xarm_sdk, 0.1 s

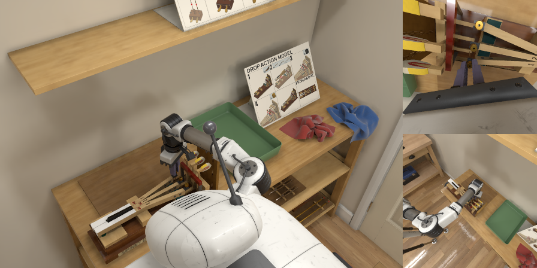R 719 -282 998, -1 0 -100, -42 91 1, 12. Base. Camera -117 219 2093, 59 -44 -68, -59 -81 1
arm.set_servo_cartesian([719.2, -282.4, 997.6, 179.4, -0.6, -155.0])
arm.set_gripper_position(96)
base.move(0.0, 0.0, 0.0)

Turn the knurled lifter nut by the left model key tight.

arm.set_servo_cartesian([718.5, -283.1, 996.8, 179.4, -0.6, -153.7])
arm.set_gripper_position(204)
